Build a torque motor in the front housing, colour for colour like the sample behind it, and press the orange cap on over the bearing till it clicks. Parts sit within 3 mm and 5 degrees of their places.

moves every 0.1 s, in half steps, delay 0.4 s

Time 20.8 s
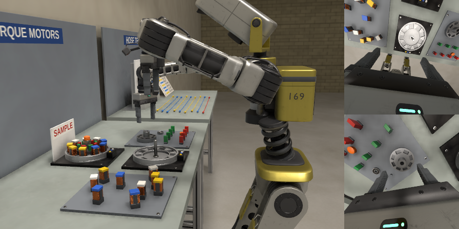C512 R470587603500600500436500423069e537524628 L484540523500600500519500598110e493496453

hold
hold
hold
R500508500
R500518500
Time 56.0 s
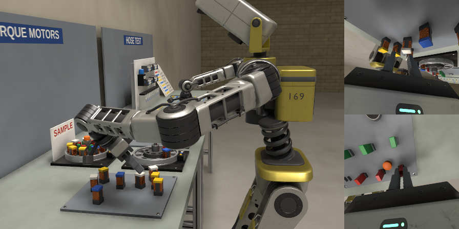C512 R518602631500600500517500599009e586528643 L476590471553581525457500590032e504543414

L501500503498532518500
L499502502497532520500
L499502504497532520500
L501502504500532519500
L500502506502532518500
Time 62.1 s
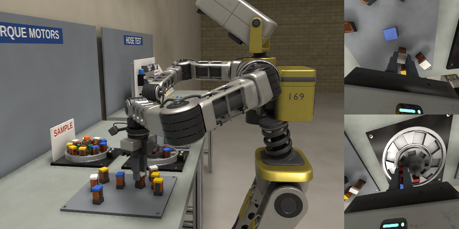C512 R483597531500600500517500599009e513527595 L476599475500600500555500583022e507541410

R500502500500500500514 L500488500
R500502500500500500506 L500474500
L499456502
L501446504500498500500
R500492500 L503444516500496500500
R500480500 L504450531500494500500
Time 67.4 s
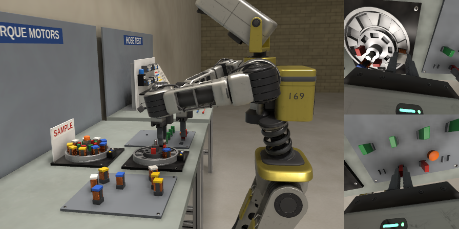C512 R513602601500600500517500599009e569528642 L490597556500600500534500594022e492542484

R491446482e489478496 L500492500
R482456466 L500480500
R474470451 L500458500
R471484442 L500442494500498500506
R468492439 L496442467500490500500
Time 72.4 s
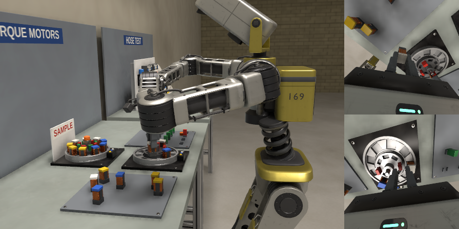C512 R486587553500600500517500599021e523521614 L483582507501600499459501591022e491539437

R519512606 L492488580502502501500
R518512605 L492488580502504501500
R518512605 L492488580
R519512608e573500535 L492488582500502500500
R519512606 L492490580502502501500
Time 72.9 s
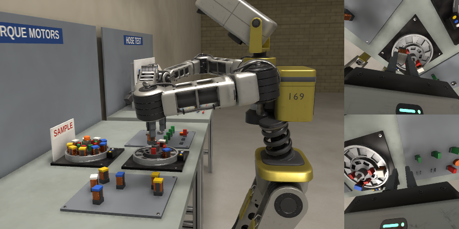C512 R491588580500600500517500599021e542523631 L481579529500600500461501592022e487537458

R516514596 L494504570502504501500
R516516585 L493520559
R511516567 L495528540
R508516547 L499526523499502502500
R504512525 L499516510
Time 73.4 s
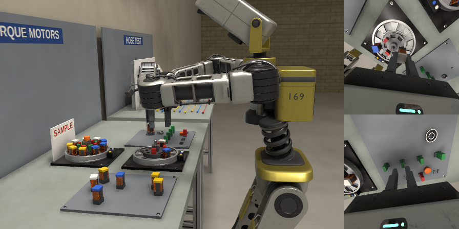C512 R496591608500600500517500599021e560524640 L479578550501600500464501593022e489534479

R501506509 L499508502
R500502500 L500502500
hold
hold
hold
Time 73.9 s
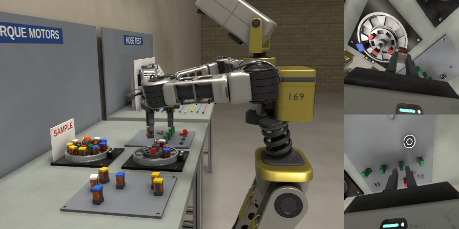C512 R498595619500600500517500599021e566526641 L479583556500600499466500594022e492535486

R501508498 L500510500
R501516498 L502522501
R500522500 L503534499
R500524500 L501538498
R500522500 L500536500
R500518500 L500530500
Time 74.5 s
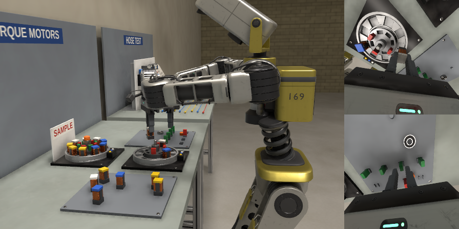C512 R498596619500600500517500599021e565526641 L479586556500600499466500594022e492536486

R500514500 L502522501
R500508500500500500479 L500518500
R500504500 L500514500
L500514500
L500508500
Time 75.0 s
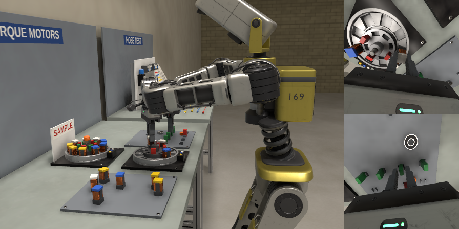C512 R498602619500600500517500599021e564528641 L479594556500600499465501594022e492541485

L500504500
hold
L500500500
hold
hold
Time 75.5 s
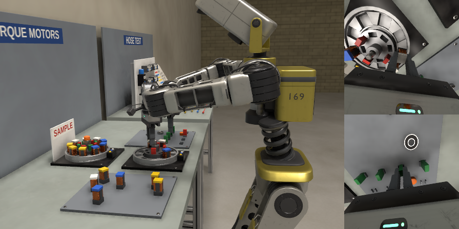C512 R498602619500600500517500599009e564528641 L479597556500600500466500594022e493542485

R500484500 L500502500500500500515
R501464498 L500502500500500500505
R497442495500496500500
R498432487500490500500 L500498500
R495444458500484500500e487478496 L500490500
R494464430500480500500 L500478500
R491478415501480498500 L500458500
R490484410500480500500 L498440493500498500506
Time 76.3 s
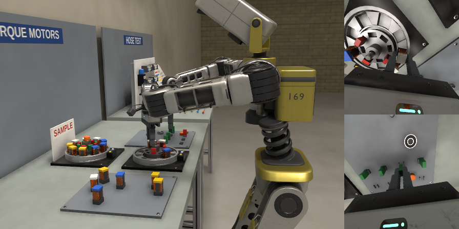C512 R498593618500600500515500599009e566525641 L479598556500600500466500594027e493542485

R491486408498480499500 L492442466500490500500
R493488409498480499500 L485458432500480500500
R491488408500480500500 L479480406501470498500
R491488408500478500500e436486464 L476498397501464498500
R490488410500480500500e437484460 L475510392500462500500e494518399
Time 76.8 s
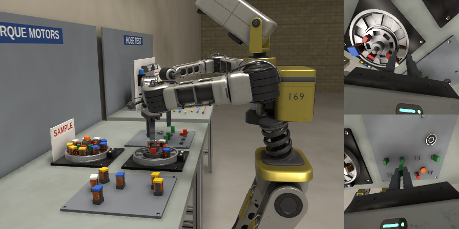C512 R496585598500600501497499600009e554522637 L479587555500600500464500593033e491537482

R490488410500480500500e439484456 L477510393500462500500
R492488411498480499500 L477510393498462499500
R490486410498480499500 L477508393499462497500
R490488410500480500500 L477508393501460498500
R493488409499480502500 L475508392500460500500
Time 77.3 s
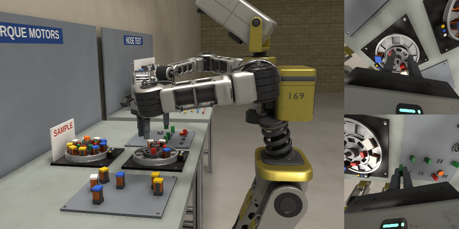C512 R494582574500600501478499598009e537519628 L473585529500600501438499579033e488539456

R493488409499480502500 L475510392498462499500
R491492413498478499500 L476510395498462499500
R491510425500478500500 L478512402500462500500
R493528441500480500500 L481514413500462500500
R496536463499484502500 L484516434498468499500
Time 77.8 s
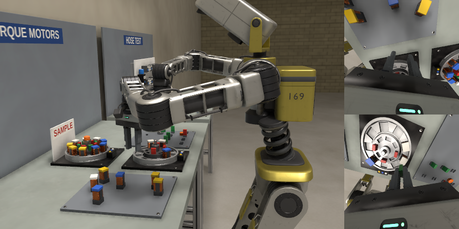C512 R491579549500600500460500592009e522517611 L466587500500600501414500551033e494540431

R498536482497488501500 L488516454498476499500
R500524494498492499500 L493512477500486500500
R501510498 L498506493
hold
hold
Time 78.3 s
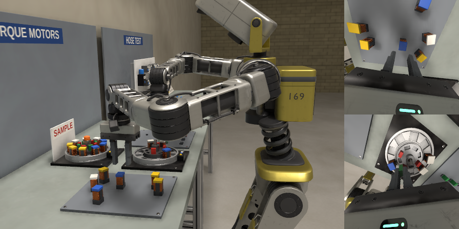C512 R490584533500600500444499583009e515521600 L461591477500600500402500521033e501541417

hold
R500508500 L500508500
R502516501 L500516500500498500500
R502524501500498500500 L502522501
R499528502 L502524501
R500526500 L500524500
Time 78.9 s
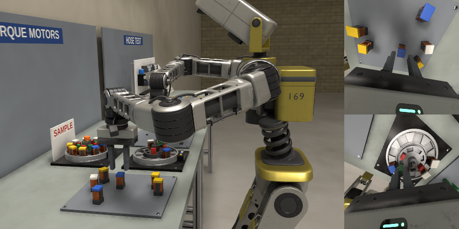C512 R489586533500600500442500582009e515522600 L461592475500600500401500517033e502541416

R500522500 L498520499
R500520500 L500514500
R500518500 L500508500500500500467
R500516500e500500500 L500504500
R500514500
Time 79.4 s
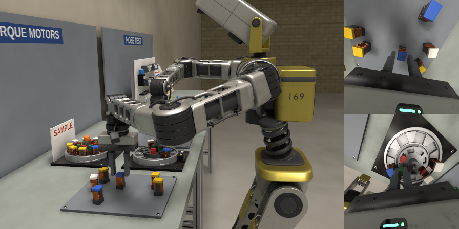C512 R490593533500600500441500581009e514525599 L461598475500600500401500516033e502543416

R500510500
R500508500
hold
hold
R500502500500500500514 L500486500
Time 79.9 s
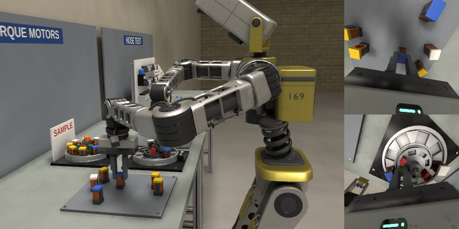C512 R490597533500600500442500581009e514527599 L461599475500600500401500516022e503544416

R500502500500500500506 L500470500
L499450502500496500500
R499500502 L503440505500492500500
R500490500 L511444523499488502500
R500478500 L523458544500484500500
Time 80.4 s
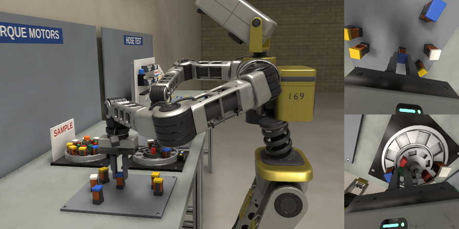C512 R490598533500600500442500581022e514527599 L461598475500600500401500516022e502543416

R500458500 L531474559500484500500
R499440502500500500506 L535486566500484500500
R501420509500508500500 L536492569500484500500
R503416522500516500500 L534494568500484500500
R505452554500522500500 L536494569500484500500
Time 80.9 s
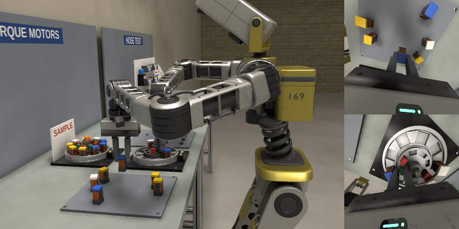C512 R490595533500600500442500581015e514524599 L464585482500600500400500505022e499539420

R507496587500526500500 L536494569501484498500
R509520604500530500500 L536494569501484498500
R509524604500530500500 L535496566500484500500
R510524602501530498500 L535496566500484500500e481482557
R508524602501530498500 L534494568500484500500e482476559
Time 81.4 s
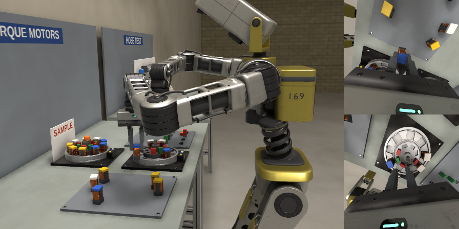C512 R490579541500600500452500588021e521517610 L474583500500600500400500490022e493541433

R508524602502530501500 L536492569502484501500e486484561
R508524602502528501500 L537494567502484501500
R510524602500528500500e566510543 L535494566500484500500
R508524602500530500500e567508539 L535492566500484500500
R509524594500530500500e559506530 L536494569500484500500
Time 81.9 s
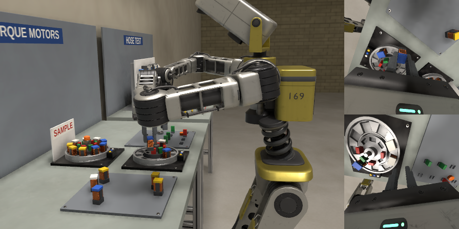C512 R493585569500600499479501598021e538521628 L483582518500600500403500476022e488538449

R508524583501528498500 L535496566500484500500
R504520565502524501500 L532500561502484501500
R504518546502520501500 L528508554502484501500
R502512524 L521512543500486500500
R500506506 L515512530500490500500
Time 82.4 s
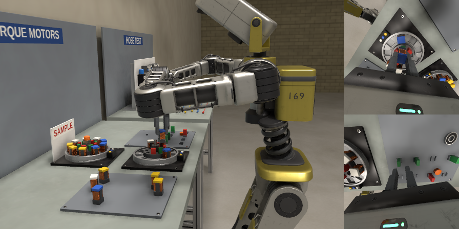C512 R495591596500600499506501600021e554524638 L493581537500600500408500461022e488537468

R498502499500500500500 L509508516
hold
L500500500
hold
hold
